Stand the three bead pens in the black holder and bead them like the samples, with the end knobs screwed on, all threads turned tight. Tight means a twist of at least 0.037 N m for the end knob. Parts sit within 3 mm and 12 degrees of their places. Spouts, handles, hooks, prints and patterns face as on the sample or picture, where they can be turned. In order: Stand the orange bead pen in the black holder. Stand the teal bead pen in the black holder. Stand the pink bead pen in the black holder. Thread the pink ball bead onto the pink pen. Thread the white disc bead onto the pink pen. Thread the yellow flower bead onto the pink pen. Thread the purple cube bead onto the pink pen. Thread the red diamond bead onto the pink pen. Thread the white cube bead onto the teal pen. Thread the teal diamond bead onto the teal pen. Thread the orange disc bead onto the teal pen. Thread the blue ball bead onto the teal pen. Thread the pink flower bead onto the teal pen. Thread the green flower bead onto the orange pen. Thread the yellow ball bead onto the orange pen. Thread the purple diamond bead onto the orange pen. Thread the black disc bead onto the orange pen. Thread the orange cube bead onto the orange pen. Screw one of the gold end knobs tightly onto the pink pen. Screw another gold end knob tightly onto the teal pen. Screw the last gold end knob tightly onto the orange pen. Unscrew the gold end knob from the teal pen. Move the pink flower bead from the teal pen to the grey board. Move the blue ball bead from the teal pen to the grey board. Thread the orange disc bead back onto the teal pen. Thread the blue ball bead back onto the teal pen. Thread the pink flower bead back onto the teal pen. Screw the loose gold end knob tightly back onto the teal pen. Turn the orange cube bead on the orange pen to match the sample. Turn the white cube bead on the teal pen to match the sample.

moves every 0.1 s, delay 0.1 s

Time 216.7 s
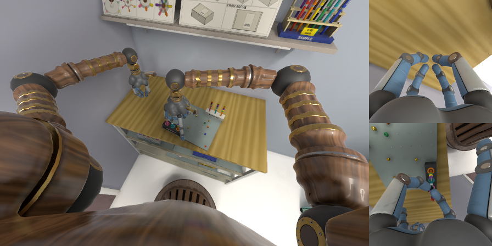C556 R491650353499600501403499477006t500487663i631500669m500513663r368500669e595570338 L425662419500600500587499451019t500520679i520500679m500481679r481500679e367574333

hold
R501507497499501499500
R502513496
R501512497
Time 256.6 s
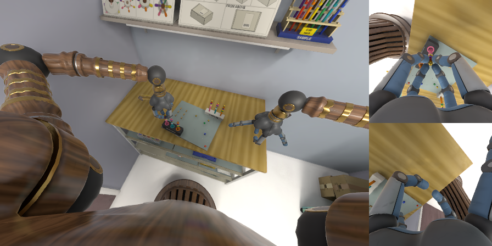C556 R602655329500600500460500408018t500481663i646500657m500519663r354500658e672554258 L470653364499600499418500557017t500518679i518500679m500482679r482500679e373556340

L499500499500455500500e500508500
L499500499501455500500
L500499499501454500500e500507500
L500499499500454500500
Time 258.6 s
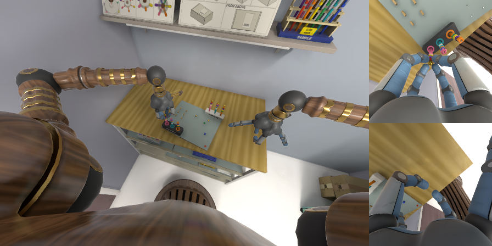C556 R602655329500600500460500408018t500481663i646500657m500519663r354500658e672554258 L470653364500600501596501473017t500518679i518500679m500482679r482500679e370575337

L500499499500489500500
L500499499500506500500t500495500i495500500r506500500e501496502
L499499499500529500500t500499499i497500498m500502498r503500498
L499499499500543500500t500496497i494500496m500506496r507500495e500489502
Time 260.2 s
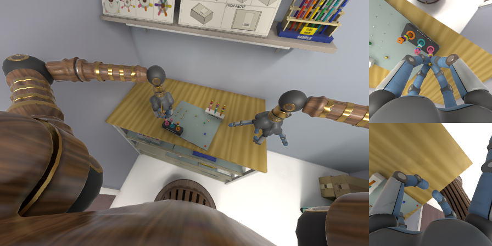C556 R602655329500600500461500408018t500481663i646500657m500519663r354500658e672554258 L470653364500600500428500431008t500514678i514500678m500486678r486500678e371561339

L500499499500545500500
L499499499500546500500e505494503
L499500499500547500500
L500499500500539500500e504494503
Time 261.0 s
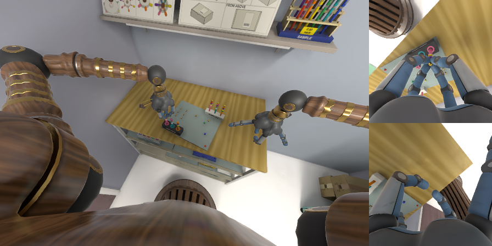C556 R602655329500600500461500408018t500481663i646500657m500519663r354500658e672554258 L470653364500600499403500523008t500514678i514500678m500486678r486500678e372556340

hold
L499499499500507500500
L499499499500525500500
L500499499500540500500e504494503
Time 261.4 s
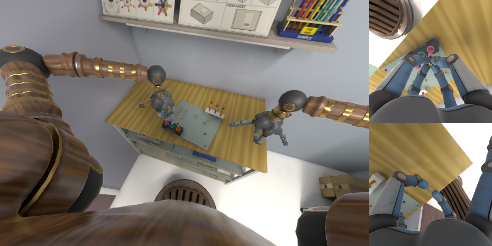C556 R602655329500600500461500408018t500481663i646500657m500519663r354500658e672554258 L470653364499600499405500532008t500514678i514500678m500486678r486500678e373556340

L500499498500546500500
L499499499501547500500e504493502
L499500499501546500500
L500499499500546500500e503494502
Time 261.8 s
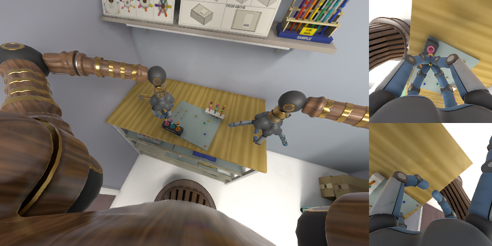C556 R602655329500600500460500408018t500481663i646500657m500519663r354500658e672554258 L470653364499600500449499586007t500514678i514501678m500486678r486500678e373553340

L500499499500546500500
L499499499500546500500e502495501
L499499499500547500500
L499499499500547500500e502495501
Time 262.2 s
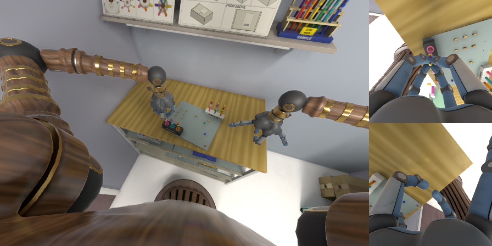C556 R602655329500600500461500408018t500481663i646500657m500519663r354500658e672554258 L470653364499600501518499598007t500514678i514501678m500486678r486500678e374550341

L499500499500546500500
L500500499500545500500e501495501
L500499499500532500500
L499499499500513500500
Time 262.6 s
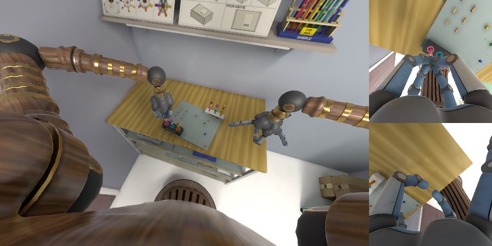C556 R602655329500600500460500408018t500481663i646500657m500519663r354500658e672554258 L470653364500600501576500565008t500514678i514501678m500486678r486500678e375548341

hold
hold
Lt500496498i493500496m500506497r507500496
L500499499t500498499i497500499m500503499r503500499
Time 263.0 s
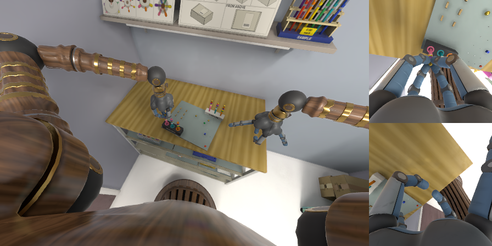C556 R602655329500600500461500408018t500481663i646500657m500519663r354500658e672554258 L470653364500600501580500560008t500514678i514501678m500486678r486500678e374548341

Lt500501500i501500500m500499500r499500500
hold
Lt500502500i502500500m500498500r498500500
hold
hold
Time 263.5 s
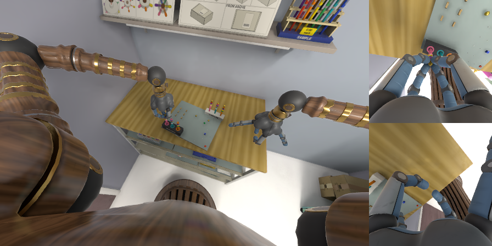C556 R602655329500600500461500408018t500481663i646500657m500519663r354500658e672554258 L470653364500600501580500560011t500516678i516500678m500485678r485501679e375548341

Lt500501500i501500500m500499500r498500500
Lt500501500i502500500m500498500
L499499499500486500500t500502500
L499499499500467500500r499500500e500504501
L499500499500457500500
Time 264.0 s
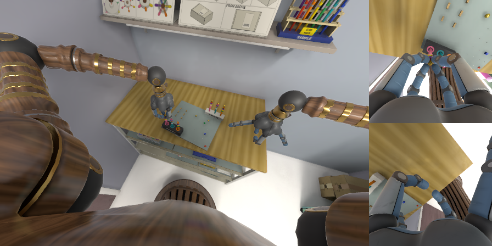C556 R602655329500600500461500408018t500481663i646500657m500519663r354500658e672554258 L470653364500600501569500573015t500518678i518500678m500483678r483501679e374549341

L500500499500455500500e499506501
L500500499500454500500
L500499499500454500500e500506501
L499499499500453500500
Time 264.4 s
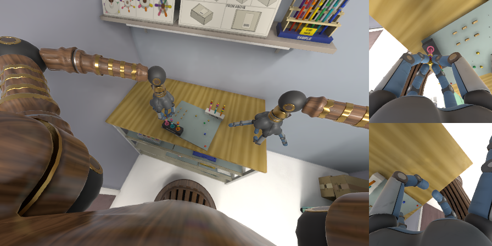C556 R602655329500600500460500408018t500481663i646500657m500519663r354500658e672554258 L470653364499600500505500600016t500518678i518500678m500482678r482501679e374551341

L499499499500453500500e501505501
L499500499500453500500
L500500499500453500500
L500500499500453500500e501507501
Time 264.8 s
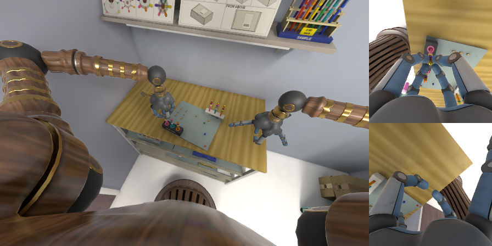C556 R602655329500600500460500408018t500481663i646500657m500519663r354500658e672554258 L470653364500600499437500578016t500518678i518500678m500482678r482501679e373555340

L499499499500453500500
L499499499500453500500
L499499499500452500500e500507500
L499500499500452500500
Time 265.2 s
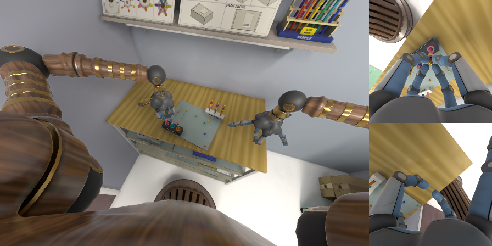C556 R602655329500600500461500408018t500481663i646500657m500519663r354500658e672554258 L470653364500600499401500516016t500518678i518500678m500482678r482501679e372557340

L500499499500453500500e499506500
L500499499500453500500
L500500500500454500500e500507500
L500500499500454500500
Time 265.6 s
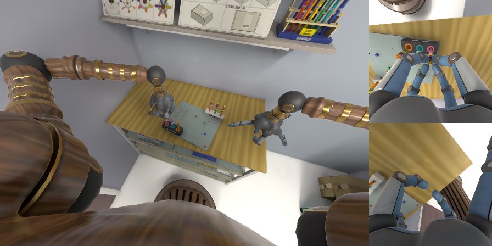C556 R602656329499600500460500408018t500481663i646500657m500519663r354500658e672555258 L470654364500600499416500445016t500518678i518500678m500482678r482501679e371561339

L499499499500454500500
L499499499500455500500e498507499
L499499499500455500500
L499499499500455500500
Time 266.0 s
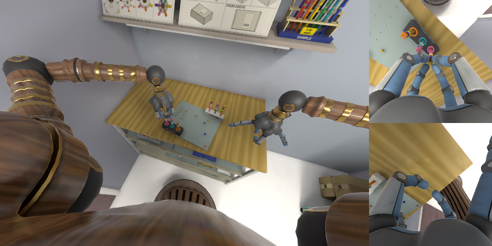C556 R602654329500600500461500408018t500481663i646500657m500519663r354500658e672554258 L470652364501600499472500404016t500518678i518500678m500482678r482501679e370563338

L499500499500455500500e499509499
L500500499500455499500
L500499499500455500500e499511499
L499500498500454500500e502510500
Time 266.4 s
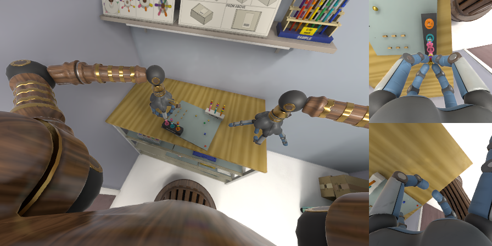C556 R602655329500600500460500408018t500481663i646500657m500519663r354500658e672554258 L470653364502600500541499409016t500518678i518500678m500482678r482501679e369568337

L499500499501454500500
L500499499500455500500e501510500
L500499499500458500500
L500499499500467500500
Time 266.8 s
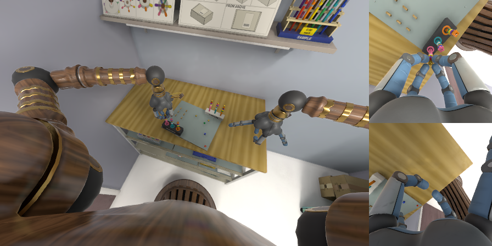C556 R602655329500600500461500408018t500481663i646500657m500519663r354500658e672554258 L470653364501600500590499457016t500518678i518500678m500482678r482501679e369572337

L499500499500478500500t500497500i497500500m500503500r504499500e501506500
L499500499500487500500i496500500m500504500r505499500
L500499499501499500500t500496500i496500500
L500499499501521500500t500496501i495500500m500504500r504500500e501494502
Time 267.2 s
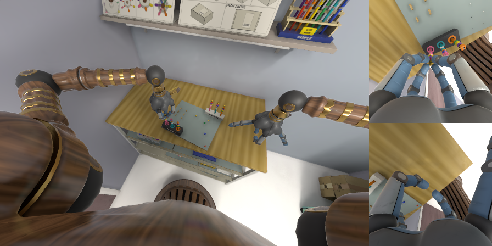C556 R602655329500600500461500408018t500481663i646500657m500519663r354500658e672554258 L470653364501600501599499485011t500516678i516500679m500485679r485500679e369574336

L499500498500539500500t500498501i499500500m500501500r501500500
L499500498500545500500t500499499i495500497m500505498r506500497e503489503
L500500499500545500500t500496496i491500494m500509495r510500494
L500499500500545500500
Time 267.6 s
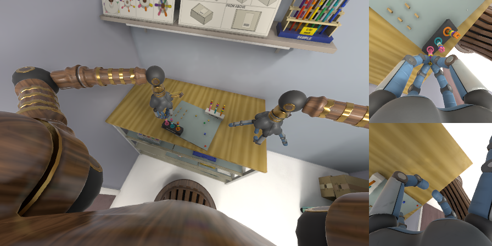C556 R602655329500600500461500408018t500481663i646500657m500519663r354500658e672554258 L470653364501600501575500434009t500515679i515500679m500486679r486500679e369569337

L499499500500545500500e503491503
L499499499500546500500m501507496
L499499499500546500500e503490503
L500500499500545500500r508499496
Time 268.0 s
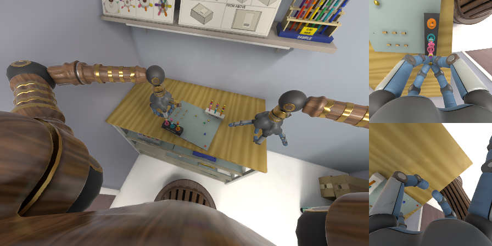C556 R602655329500600500461500408018t500481663i646500657m500519663r354500658e672554258 L470653364501600500514500401008t500514678i514500678m500487678r487501679e370565338

L500499499500545500500e503493503
L499499499500545500500
L499500499500545500500e502492503
L500500499500545500500
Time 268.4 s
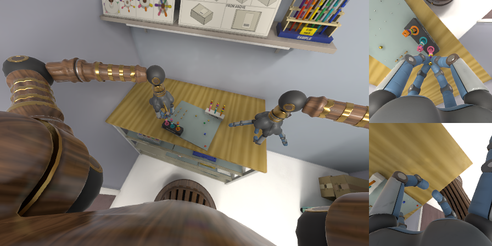C556 R602655329500600500460500408018t500481663i646500657m500519663r354500658e672554258 L470653364501600499447500415007t500514678i514500678m500487678r487501679e371561339

L500499499500546500500e503492503
L499499499500547500500
L499499499500547500500e504493503
L500499499500547500500i492501496m501506496r508498495
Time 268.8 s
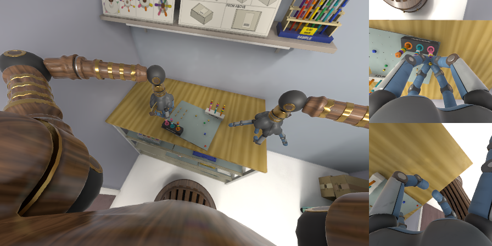C556 R602655329500600500461500408018t500481663i646500657m500519663r354500658e672554258 L470653364500600499404500472007t500514678i514500678m500487678r487501679e372558339

L500499499500544500500e503492503
L499500499500527500500
hold
L500500499500501500500
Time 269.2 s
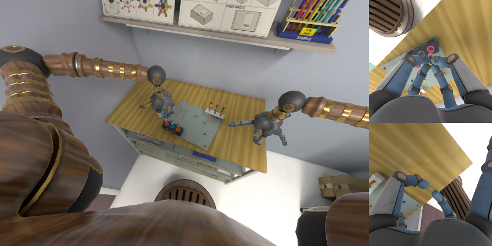C556 R602655329500600500460500408018t500481663i646500657m500519663r354500658e672555258 L470654364500600499403500523008t500514678i514501678m500487678r487500678e373556340

L500499499
hold
L499499499501503500500
L499499499501520500500
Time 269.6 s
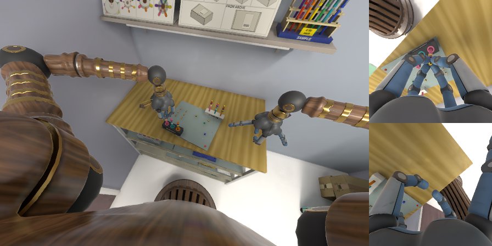C556 R602655329500600500460500408018t500481663i646500657m500519663r354500658e672554258 L470653364500600499403500524008t500514678i514501678m500487678r487500678e373556340

L499499499500537500500
L500499499500545500500e505494503
L500500499500546500500
L499499499500546500500
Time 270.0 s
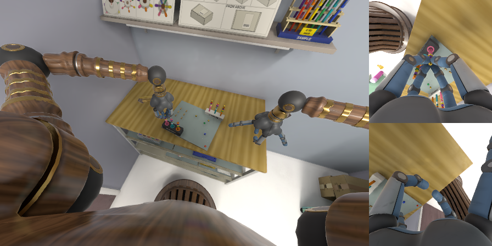C556 R602655329500600500461500408018t500481663i646500657m500519663r354500658e672554258 L470653364499600500431500572008t500514678i514501678m500487678r487500678e374554341

L499499499500546500500e504494502
L499500499500546500500
L500499499500547500500e503494502
L499499499501547500500
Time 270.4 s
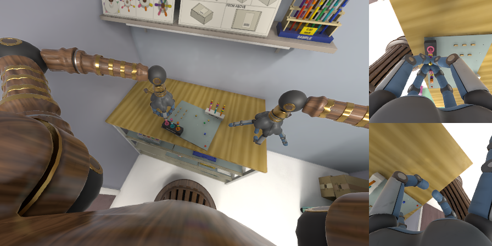C556 R602655329500600500461500408018t500481663i646500657m500519663r354500658e672554258 L470653364499600500495500600008t500514678i514501678m500487678r487500678e374550341

L499500499501546500500e502495501
L499500498500546500500
L500499499500546500500
L500499499500537500500e502496501
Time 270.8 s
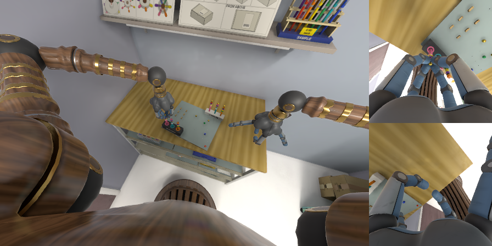C556 R602655329500600500460500408018t500481663i646500657m500519663r354500658e672554258 L470653364499600501562500578008t500514678i514501678m500487678r487500678e374549341

L499499499500518500500
hold
L500499499500500500500
hold
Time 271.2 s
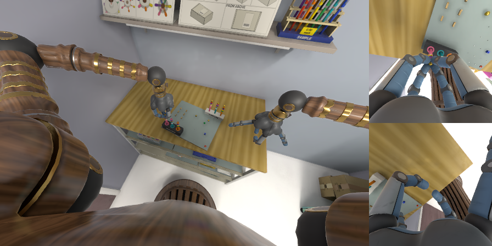C556 R602655329500600500461500408018t500481663i646500657m500519663r354500658e672554258 L470653364499600501580500560008t500514678i514501678m500487678r487500678e375547341

Lt500498498i495500497m500503498r504499498
L499500499t500499500i499500500m500501500r501500500
Lt500501500i501500500m500499500r499500500
Lt500502500i502500500m500498500r498500500
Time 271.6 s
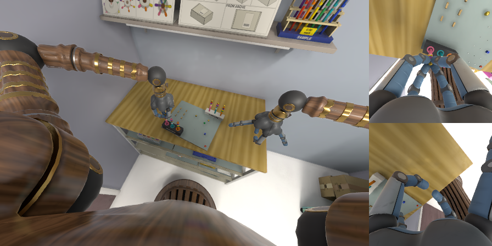C556 R602655329500600500461500408018t500481663i646500657m500519663r354500658e672554258 L470653364499600501580500560009t500515678i515501679m500486678r486500679e375547341

hold
hold
L499499499500491500500i501500500
L499499499500473500500i502500500m500499500r497500500
L500499499500459500500t500501501m500498501e501505502
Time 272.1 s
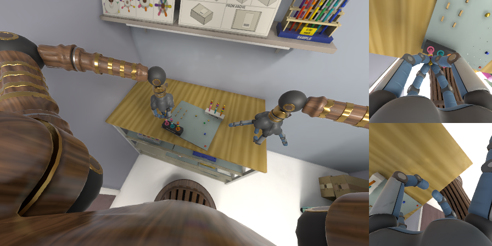C556 R602655329500600500461500408018t500481663i646500657m500519663r354500658e672554258 L470653364499600501572500569012t500516678i517501679m500484678r485500679e375549341

L500500499500454500500t500502501
L500500499500453500500m500498501e502506502
L499500499500453500500
L499499499501453500500e501506501
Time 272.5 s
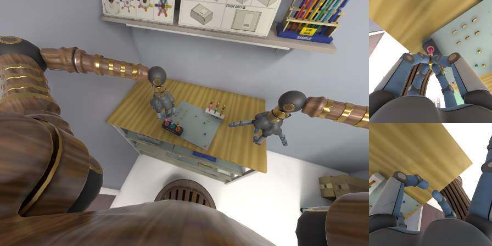C556 R602655329500600500461500408018t500481663i646500657m500519663r354500658e672554258 L470653364499600500510500600016t500518678i518501679m500483679r482500679e374551341

L499499499501453500500
L500499499500453500500e500507501
L500500499500453500500
L499500499500453500500e499506500
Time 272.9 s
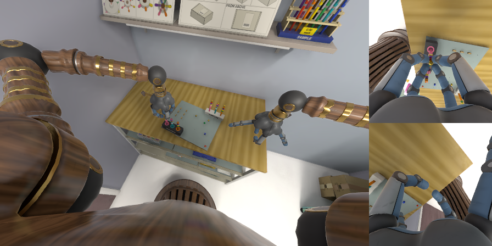C556 R602655329500600500460500408018t500481663i646500657m500519663r354500658e672554258 L470653364499600500441500580016t500518679i518501679m500482679r482500679e374554341

L499500499500453500500
L499499500500453500500e499508500
L500499500500453500500i500499500e499507500
L499500499500452500500
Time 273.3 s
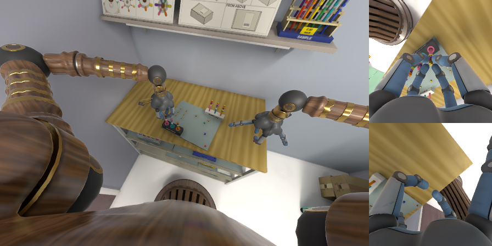C556 R602655329500600500461500408018t500481663i646500657m500519663r354500658e672554258 L470653364499600499402500520017t500518679i518501679m500482679r482500679e373556340

L499500498500452500500e498507499
L500499499500453500500
L500499499500454500500e500507500
L499500499500454500500
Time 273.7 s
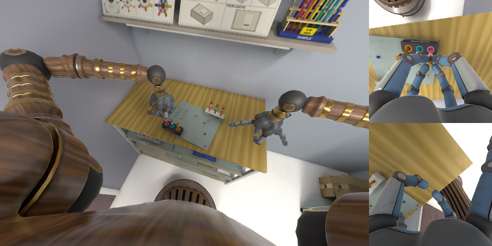C556 R602655329500600500460500408018t500481663i646500657m500519663r354500658e672554258 L470653364500600498414499449017t500518679i518500679m500482679r482500679e372559339

L499499499500455499500e498507498
L499499499500455499500
L499500499500455500500
L499500499500455500500e501507500
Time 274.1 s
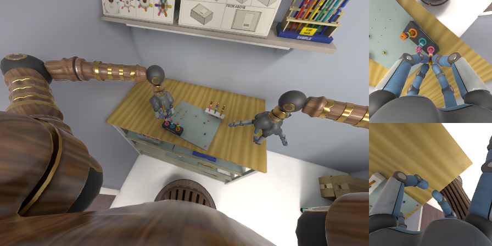C556 R602655329500600500460500408018t500481663i646500657m500519663r354500658e672554258 L470653364502600499468499405017t500518679i518500679m500482679r482500679e370563338

L500499499500454500500
L500499499500454500500
L500500499500455500500e501510500
L499500499500455500500
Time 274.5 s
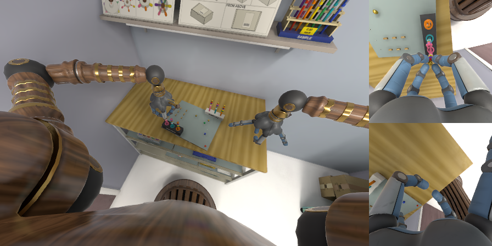C556 R602655329500600500461500408018t500481663i646500657m500519663r354500658e672554258 L470653364502600500537499407017t500518679i518500679m500482679r482500679e369566337

L499500498500455500500e500510499
L499500498500455500500
L500499499501456500500e503509501
L500499499501465500500
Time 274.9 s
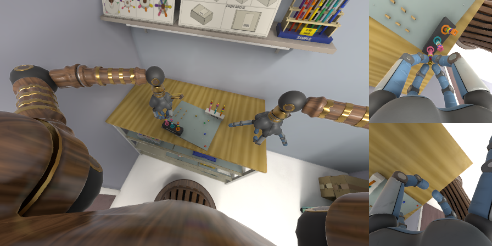C556 R602655329500600500460500408018t500481663i646500657m500519663r354500658e672555258 L470654364502600501588499453017t500518679i518500679m500482679r482500679e369571337

L500499499500476500500t500498500i498500500m500503500r502500500
L500499499500485500500t500496500i496500500m500505500r504500500
L499500499500495500500t500496500i496500500
L499500499500517500500t500496500i495500500m500504500r505500500e502495502
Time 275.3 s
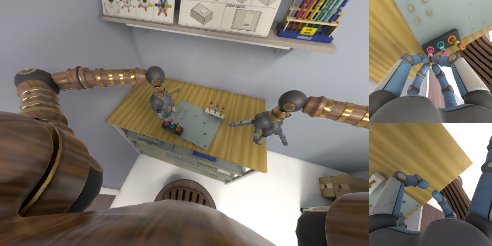C556 R602655329500600500461500408018t500481663i646500657m500519663r354500658e672554258 L470653364501600501599499485011t500516679i516500679m500485679r484500679e369573336

L499500499500537500500t500499499i498500498m500503498r502500498
L500499499500544500500t500496497i494501496m500508495r507500496e502489503
L500499499500545500500t500495497i492501495m500509494r508500495
L500500499500545500500t500495497i493501496e502491503
